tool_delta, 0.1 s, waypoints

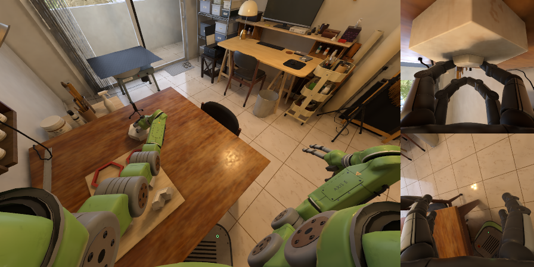R 531 543 270, 17 88 44, 45 33 -83, 126, tips 18 -74 147, 18 74 147, -18 74 147, -18 -74 147. L -422 668 615, -77 56 31, -38 0 -93, 41, tips 18 30 146, 18 -28 146, -18 -5 145, -18 4 145. Base. Camera 736, 0 78 63, 100 0 0

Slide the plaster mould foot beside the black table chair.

R500500500i500500500m500500500 L523475469497502497485t500466485i500548474m500540468r500460468 B500500500
